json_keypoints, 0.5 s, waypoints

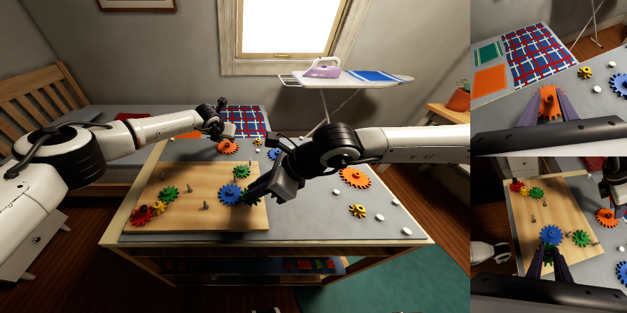R 409 -81 102, 27 45 -85, 86 -51 0, 22. L 724 -32 64, 59 -25 -77, -39 -92 0, 40. Base. Camera 152 -9 491, 73 -8 -68, -10 -99 0
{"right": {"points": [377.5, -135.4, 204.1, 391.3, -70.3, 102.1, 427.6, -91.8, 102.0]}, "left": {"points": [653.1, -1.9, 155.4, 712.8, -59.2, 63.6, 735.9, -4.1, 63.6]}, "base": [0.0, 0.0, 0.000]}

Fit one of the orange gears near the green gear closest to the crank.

{"right": {"points": [374.7, -134.2, 189.8, 400.9, -75.6, 88.0, 418.0, -86.5, 88.1]}, "left": {"points": [655.2, -0.1, 131.4, 715.0, -57.5, 39.6, 738.1, -2.4, 39.6]}, "base": [0.0, -0.1, -0.001]}
